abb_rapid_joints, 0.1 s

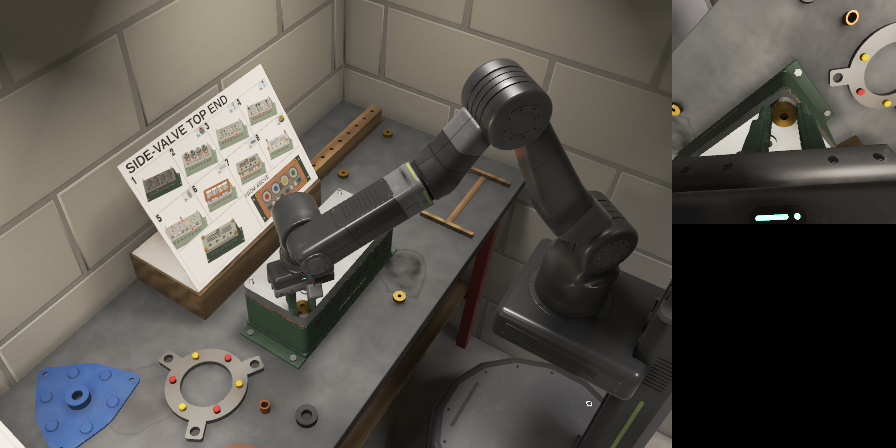R joints -53 43 74 0 63 85, 452 404 158, 0 0 -100, 53 85 0, 27. Torso joints 463. Base. Camera -27 996 1149, 39 -58 -71, -82 -57 0
MoveAbsJ [-52.6,43.3,73.8,-0.2,62.6,84.8], vmax, fine, tool0;
g_MoveTo 26.9;
Set_torso [463.2];
Set_base [0.0,0.0,0.0];

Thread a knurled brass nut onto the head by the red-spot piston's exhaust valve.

MoveAbsJ [-52.8,43.4,73.8,-0.3,62.7,111.0], vmax, fine, tool0;
g_MoveTo 0.4;
Set_base [0.0,0.1,0.0];
